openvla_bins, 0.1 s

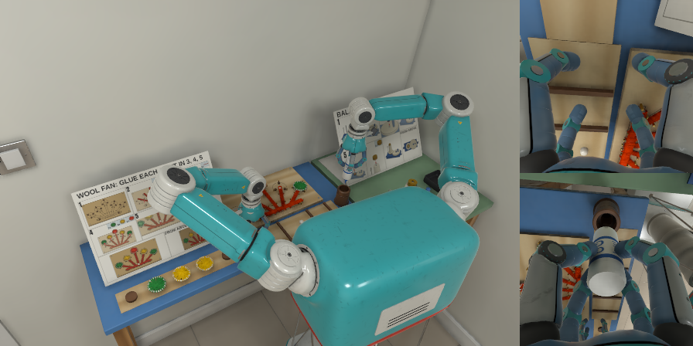R 313 -31 1351, -2 76 65, -18 64 -75, 27, tips 0 -20 123, 20 0 123, 0 20 123, -20 0 123. L -30 186 1295, -2 75 66, -98 -13 12, 67, tips 0 40 123, 41 0 123, 0 -40 123, -40 0 124. Base. Camera 1834, 2 -76 -65

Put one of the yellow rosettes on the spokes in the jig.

128 128 128 128 128 128 24 128 128 128 128 128 128 128 128 128 128 128 128 113 136 118 129 130 129 136 128 128 128 128 128 128 128 128 128 128 128 128 128 128 128
